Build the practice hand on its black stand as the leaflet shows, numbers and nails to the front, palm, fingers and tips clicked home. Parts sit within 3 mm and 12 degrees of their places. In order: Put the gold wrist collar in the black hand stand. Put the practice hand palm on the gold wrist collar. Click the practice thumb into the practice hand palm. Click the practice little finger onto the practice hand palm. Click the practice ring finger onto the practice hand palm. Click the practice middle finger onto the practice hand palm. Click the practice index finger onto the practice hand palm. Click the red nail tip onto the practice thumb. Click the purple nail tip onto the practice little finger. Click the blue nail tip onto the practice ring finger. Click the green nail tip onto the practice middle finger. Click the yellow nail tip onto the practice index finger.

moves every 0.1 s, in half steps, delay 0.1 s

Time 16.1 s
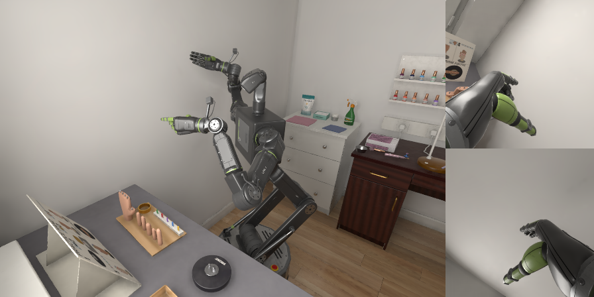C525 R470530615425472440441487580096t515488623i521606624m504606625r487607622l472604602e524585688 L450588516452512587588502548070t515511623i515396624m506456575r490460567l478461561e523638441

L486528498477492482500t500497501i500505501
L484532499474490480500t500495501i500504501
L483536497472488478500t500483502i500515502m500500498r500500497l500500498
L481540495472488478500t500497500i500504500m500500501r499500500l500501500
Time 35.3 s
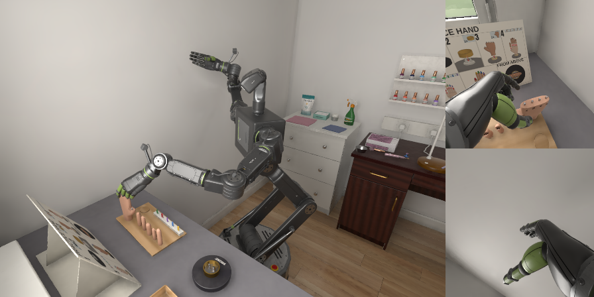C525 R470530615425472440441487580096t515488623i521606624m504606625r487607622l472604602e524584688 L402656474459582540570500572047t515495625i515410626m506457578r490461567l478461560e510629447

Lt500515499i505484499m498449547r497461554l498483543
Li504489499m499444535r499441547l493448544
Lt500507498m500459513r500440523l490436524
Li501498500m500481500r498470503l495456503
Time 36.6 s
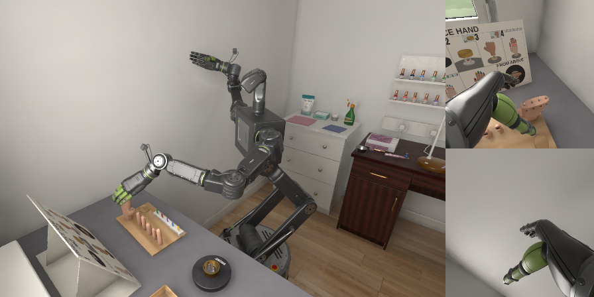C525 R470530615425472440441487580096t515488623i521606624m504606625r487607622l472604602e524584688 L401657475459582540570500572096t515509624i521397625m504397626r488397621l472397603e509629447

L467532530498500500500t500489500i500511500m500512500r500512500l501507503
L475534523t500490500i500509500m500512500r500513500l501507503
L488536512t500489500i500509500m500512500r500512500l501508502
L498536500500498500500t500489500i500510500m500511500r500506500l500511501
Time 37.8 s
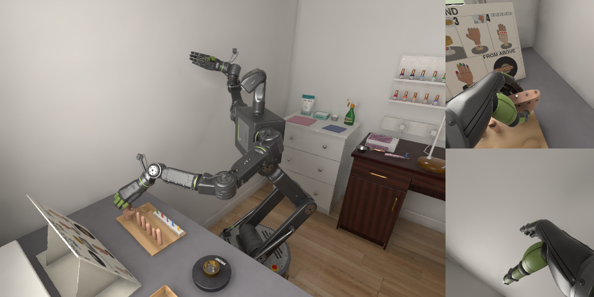C525 R470530616425472440441487580096t515488623i521606624m504606625r487607622l472604602e524584688 L393671481459582540570500572041t515481624i521425626m504425625r488425621l473424609e503635455

Lt499499501i500504500m500504500r500505500l500505500
Lt500497500i500505500m500504500l500505500
Lt500495500i500505500m500504500r500505500l500505500
Li500505500m500504500r500505500l500505500
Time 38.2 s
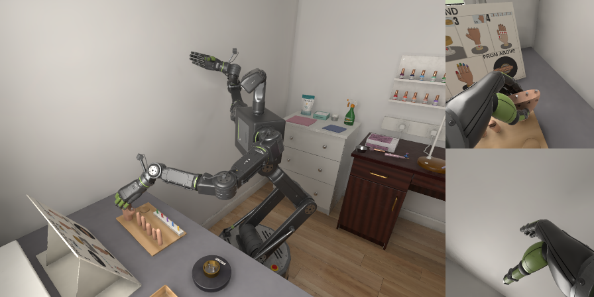C525 R470530615425472440441487580096t515488623i521606624m504606625r487607622l472604602e524584688 L393671481459582540570500572028t515476624i521433625m504432625r488433621l472431609e503635455

Lt500496500i500505500m500504500r500505500l500505500
Lt500501500i501500500m500504500r500502500l500505500
Li500499500m500504501r500499500l500505500
Lt500491498i500505499m500501500r500501500l500503500
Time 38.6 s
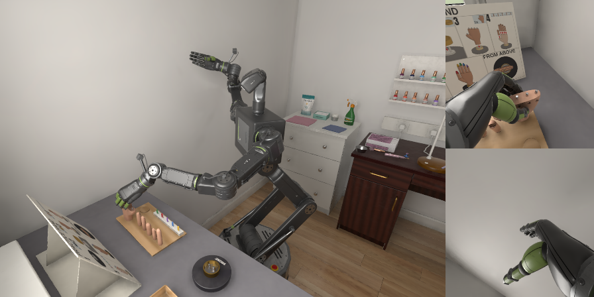C525 R470530615425472440441487580096t515488623i521606624m504606625r487607622l472604602e524584688 L393671481459582540570500572025t515475625i521436626m504436625r488436622l472437609e503635455

Lt502476493i499513496m500503498r500503499
Lt503465487i499519494m500507496r500504499
Lt504465486i499520493m500509496r500505498
Li499521492m500510496l500501500
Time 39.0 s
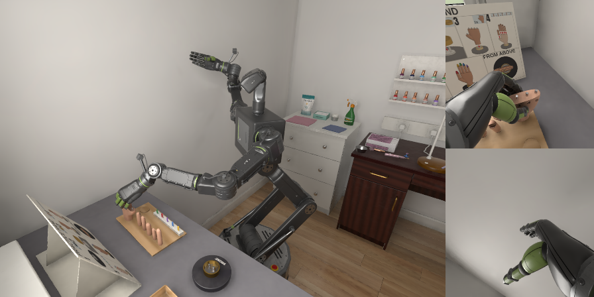C525 R469530615425472440441487580096t515488623i521606624m504606625r487607622l472604602e524584688 L393671481459582539570500572021t516472624i521436626m504436625r488436622l472439609e503635455

Lt503466486
hold
hold
L502480500
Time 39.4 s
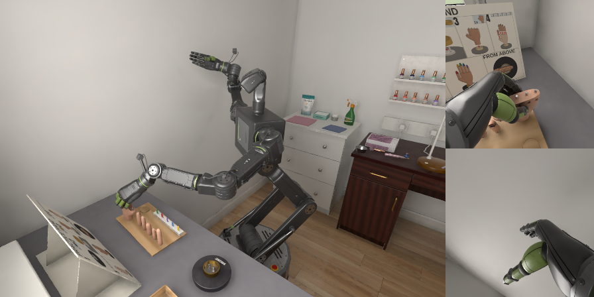C525 R470530615425472440441487580096t515488623i521606624m504606625r487607622l472604602e524584688 L393671481459582540570500572020t516472624i520436626m503436625r487437621l472440609e503635455

L502462500
L502448500
L506446499
L508442497
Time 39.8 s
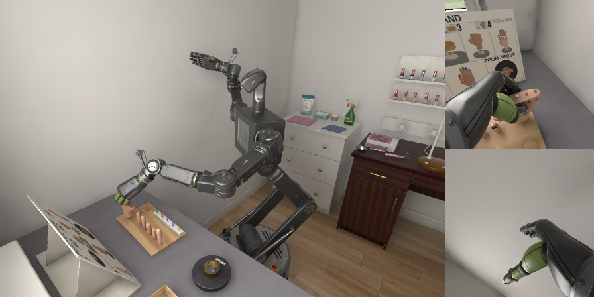C525 R469530615425472440441487580096t515488623i521606624m504606625r487607622l472604602e524584688 L393664481459582539569500572020t516471624i520436626m503436625r487437621l472440609e503631454

L513438492
L523424482
L536418473
L556440458
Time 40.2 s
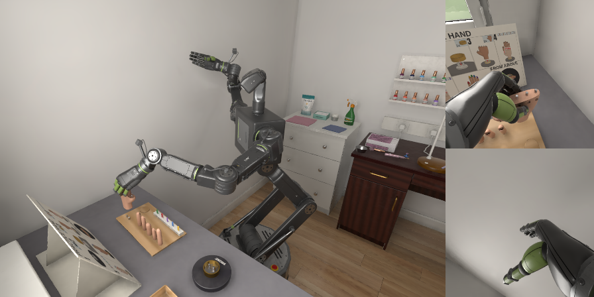C525 R469530615425472440441487580096t515488623i521606624m504606625r487607622l472604602e524584688 L397649478459582539569500572020t516471624i520436626m503436625r487437621l472440609e505624450

L574468445
L582490437
L584500437500498500500t502466486
L582506437
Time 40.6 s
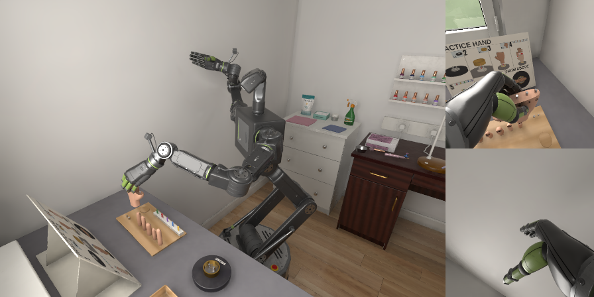C525 R470530615425472440441487580096t515488623i521606624m504606625r487607622l472604602e524585688 L412643467458582539569501572020t516471624i520436626m503436625r487437621l472440609e522623438

L582506437
L582508437500500500500
L582506437500498500500
L583504439
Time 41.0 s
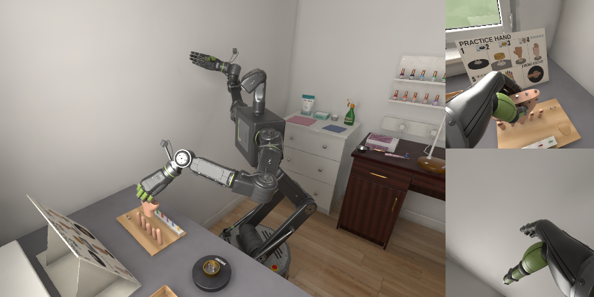C525 R470530615425472440441487580096t515488623i521606624m504606625r487607622l472604602e524585688 L431645453458582538568501573020t516471624i520436626m503436625r487437621l472440609e543622431

L581504439
L580506437
L580506437500498500500t501466486m501510496r501503499
L581504439
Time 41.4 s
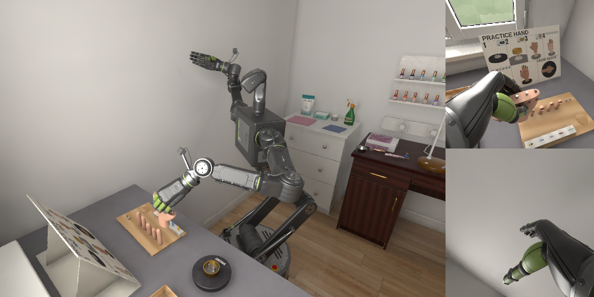C525 R470530615425472440441487580096t515488623i521606624m504606625r487607622l472604602e524585688 L449647439457582538567501574020t516471624i520436626m503436625r487437621l472440609e564617430

L581504439498498500500
L581506439
L581506439
L578504438500498498500e567474523
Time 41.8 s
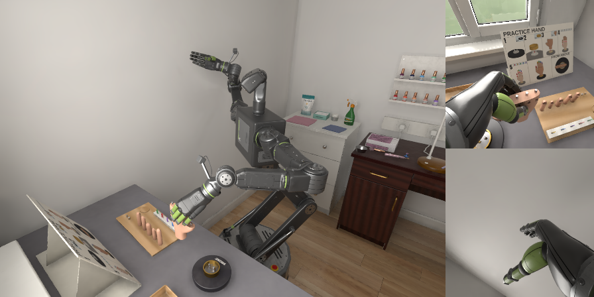C525 R470530615425472440441487580096t515488623i521606624m504606625r487607622l472604602e524585688 L467648426456582537566502575020t515471624i520436626m504436625r488437621l472440609e582610434

L575506440e561484524
L566512448
L556518458500500500500
L544526464
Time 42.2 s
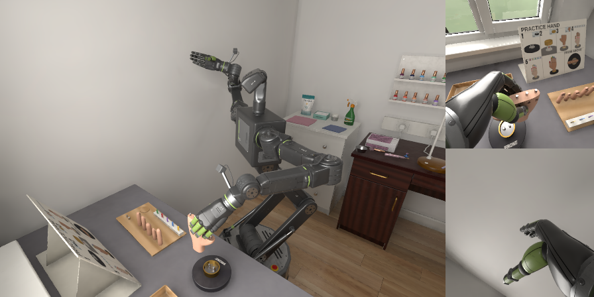C525 R470530615425472440441487580096t515488623i521606624m504606625r487607622l472604602e524585688 L483651414456582536566501575020t515471624i520436626m504436625r488437621l472440609e593607438

L535532470
L527530479
L520522484
L511510492
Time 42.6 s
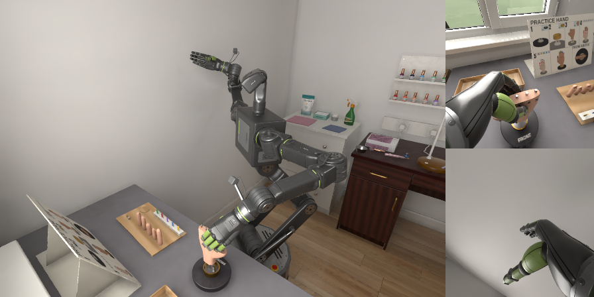C525 R470530615425472440441487580096t515488623i521606624m504606625r487607622l472604602e524585688 L491657408456582536566501576020t515471624i520436626m504436625r488437621l472440609e596607440

L504502497
hold
hold
hold
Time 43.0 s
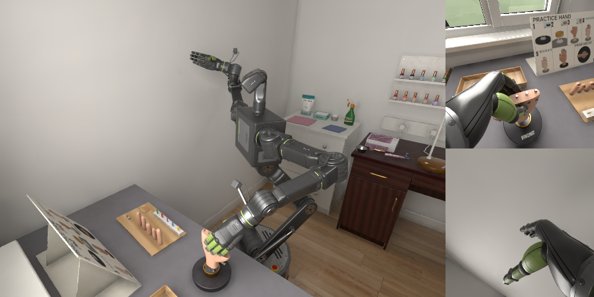C525 R470530615425472440441487580096t515488623i521606624m504606625r487607622l472604602e524585688 L492658407456582536565501576020t515471624i520436626m504436625r488437621l472440609e596607440

hold
hold
L494500503
L492500503
L494498503
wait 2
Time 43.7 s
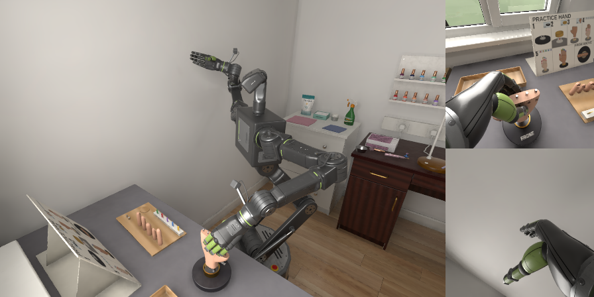C525 R470530615425472440441487580096t515488623i521606624m504606625r487607622l472604602e524585688 L491659407456582536565501576020t515471624i520436626m504436625r488437621l472440609e596607440

hold
L500500502500498500500
L501506504500496502500
L501508504
L498508502
